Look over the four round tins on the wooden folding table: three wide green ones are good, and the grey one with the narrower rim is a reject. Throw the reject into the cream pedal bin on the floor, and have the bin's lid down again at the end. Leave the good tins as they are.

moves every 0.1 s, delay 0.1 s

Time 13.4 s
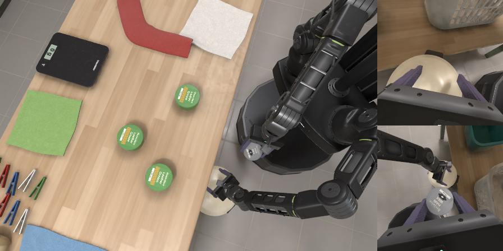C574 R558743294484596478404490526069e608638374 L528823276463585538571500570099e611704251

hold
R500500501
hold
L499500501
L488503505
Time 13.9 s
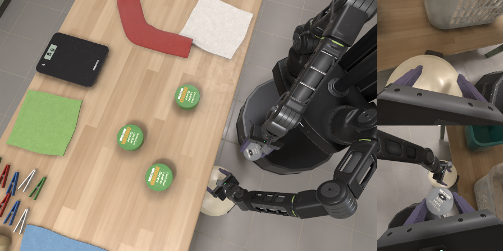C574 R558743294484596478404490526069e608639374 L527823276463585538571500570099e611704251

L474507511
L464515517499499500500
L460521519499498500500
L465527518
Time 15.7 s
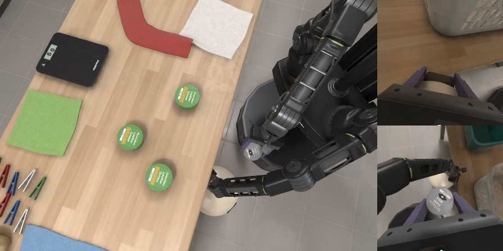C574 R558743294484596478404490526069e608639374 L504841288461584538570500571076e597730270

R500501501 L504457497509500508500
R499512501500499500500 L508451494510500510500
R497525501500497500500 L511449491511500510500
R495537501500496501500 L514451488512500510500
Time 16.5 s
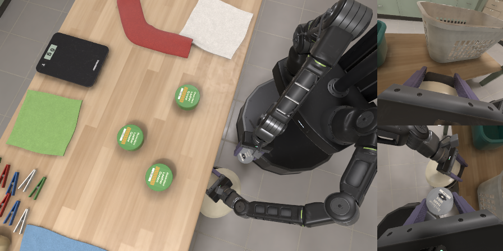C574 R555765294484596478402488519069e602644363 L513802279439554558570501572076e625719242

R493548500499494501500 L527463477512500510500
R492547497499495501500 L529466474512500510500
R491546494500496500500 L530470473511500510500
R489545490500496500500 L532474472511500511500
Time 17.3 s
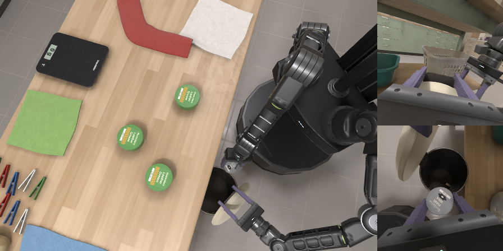C574 R546807287487596477401488506069e581671342 L538776255429511570570501571075e655728235

R485540479499499500500
R485540479 L501497503
R485540479499499501500
R485541479499498501500
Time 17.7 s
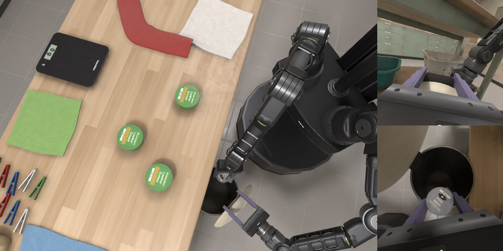C574 R539826277487596477401488505069e575692335 L541775252428506569569501572075e658730235

R485540479
R487532482
R491523487
R495511494
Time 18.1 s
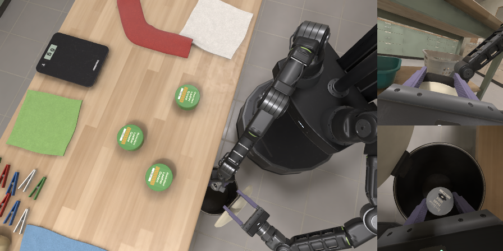C574 R533844269488596477401488503069e574716334 L541775252428507569569501572075e658730235

R498502499
hold
hold
hold
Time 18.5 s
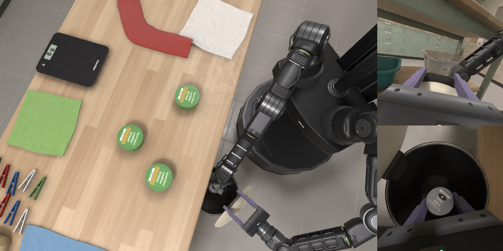C574 R532847267487596476401487504069e574722334 L541775252428506569569501572075e658730235

hold
R500498500
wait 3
R501499500500499500522
hold
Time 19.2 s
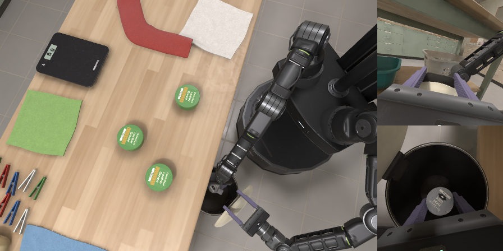C574 R532847267487596476401487503069e574722334 L541775252428506569569501572075e658730235

R500498501
hold
hold
hold
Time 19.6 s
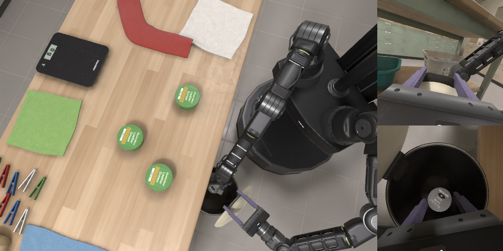C574 R532847267487596476401487503080e574722334 L541775252428506569569501572075e658730235

hold
hold
hold
hold
R505485508500501500500e503478495
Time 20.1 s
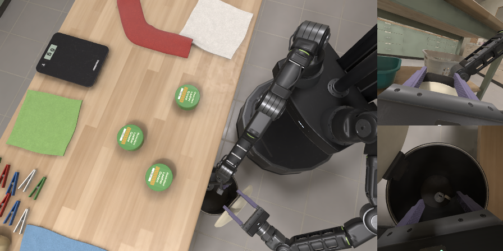C574 R532847267487596476401487503091e574722334 L541775252428506569569501572075e658730235

R510470515
R514460519500501500500
R517457523500501500500
R517453524500501500500
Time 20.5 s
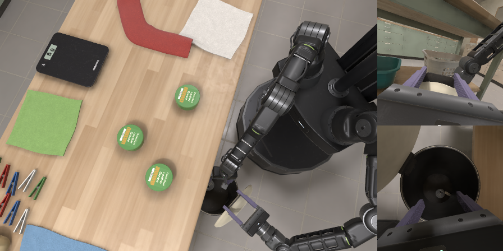C574 R536833273486596476401487504091e575705333 L541775252428506569569501572075e658730235

R517453524 L499498504
R517453524501502499500 L492501510498501498500
R517454524 L484505518495501495500
R517453523500501499500 L475511527492501492500
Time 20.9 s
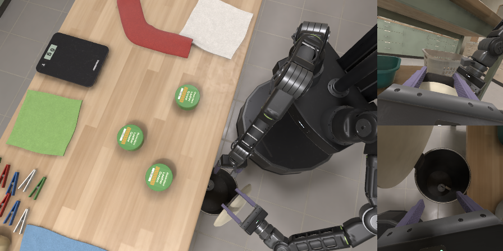C574 R544813284486596476401487506091e579679338 L538776254428510569570501572075e657729235

R516453522500502499500 L469518533490501490500
R514451519501503499500 L467524534489501488500
R513449514501503499500 L469528532489501488500
R511448509501504499500 L472531530489501488500
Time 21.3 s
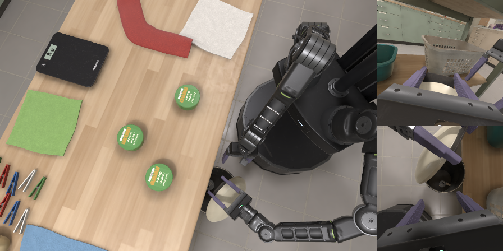C574 R550791292486596476401488509091e586660349 L525785268432531566570501572075e646723235

R510447506500505500500 L473535528489501489500
R509446503500506500500 L475539526489501489500
R508446501501506499500e527481522 L478542524489500488500
R507445500500506499500e525484522 L480545521489500488500
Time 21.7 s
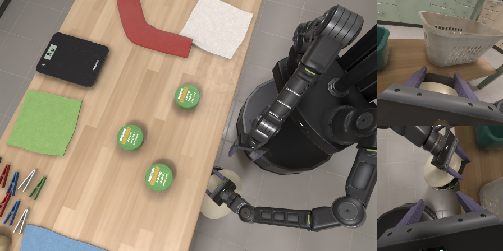C574 R554768294484596476402488517091e598646361 L513801279439553559570500571075e628719240

R508446500500506499500 L483547518489500488500
R507452500500506499500 L486549515488500488500
R505462501500505500500 L489550512488500489500
R503478501 L493546509490500490500
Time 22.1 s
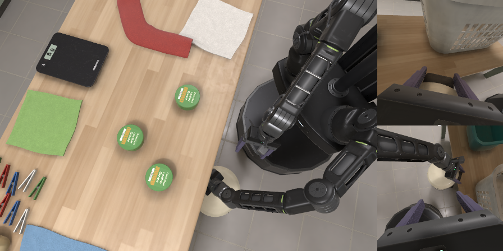C574 R557747294484596477404490526091e607640371 L506823287451572549570500571075e608721254

R501492500 L496540506491500492500
L498529503493500494504
L499519502495500496500
L500512501496500498500
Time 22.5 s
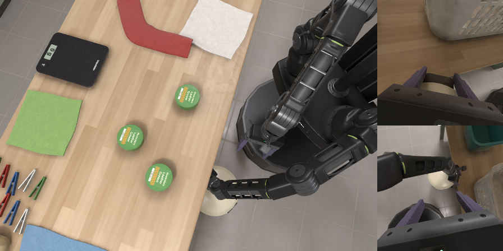C574 R558743294483596478404490527091e608639374 L504838288460582540570499571074e598728268

L500508501497500499500
L500507501
L500506501498500500519
L500504501498500500500
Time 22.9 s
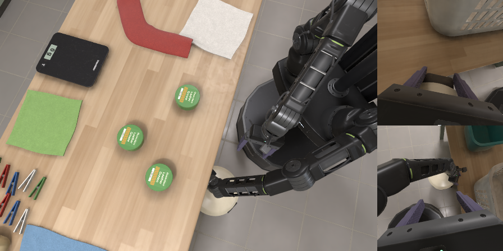C574 R558743294483596478404490527091e608639374 L504842289462584538570499571078e596732272

L499502498
hold
L501499499
L503494498
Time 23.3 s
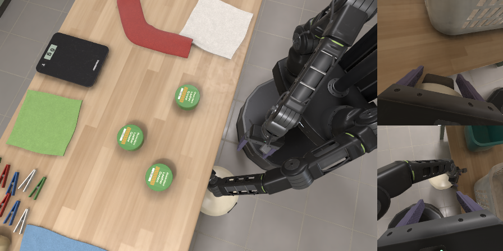C574 R558743294483596478404490527091e608639373 L504843289462585537570500571093e595733273

R501499501 L506486495
L512472489
L517459484
L520454481
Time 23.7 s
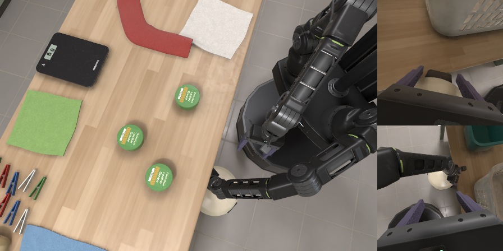C574 R558743294483596478404490527091e609639374 L508834285462585536570501571093e597724267

L520455482
L517461485
L513469488
L508483493
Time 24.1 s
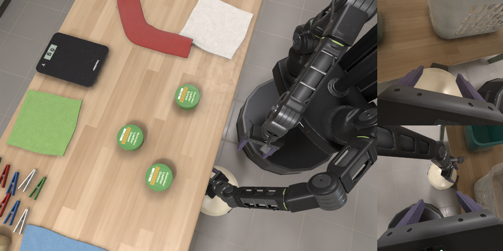C574 R558743294483596478404490527091e608639374 L516816277462585536570501571093e605704257

hold
hold
hold
hold
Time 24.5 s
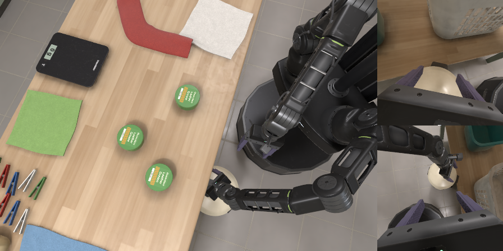C574 R558743294483596478404490527091e608639374 L517814276462585537570500571093e607700255

hold
hold
hold
hold
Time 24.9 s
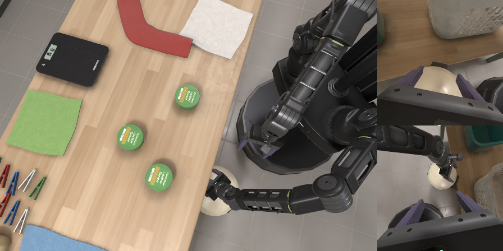C574 R558743294483596478404490527091e609639374 L517814276462585537570500571093e607701255

hold
hold
